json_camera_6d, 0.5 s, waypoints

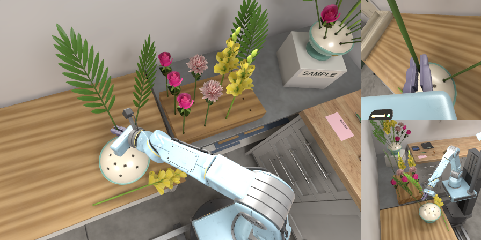R -224 33 754, -83 -25 49, 51 -67 53, 5. Base. Camera 1793, 7 -39 -92
{"arm": {"position": [-0.224, 0.033, 0.754], "rotation": [-0.195, -0.697, -0.690, 0.514, -0.672, 0.533], "gripper": 0.005}, "base": [0.000, 0.000, 0.000]}

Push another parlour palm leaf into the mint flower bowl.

{"arm": {"position": [-0.289, 0.037, 0.755], "rotation": [-0.178, -0.734, -0.655, 0.524, -0.634, 0.568], "gripper": 0.007}, "base": [0.000, 0.000, 0.000]}
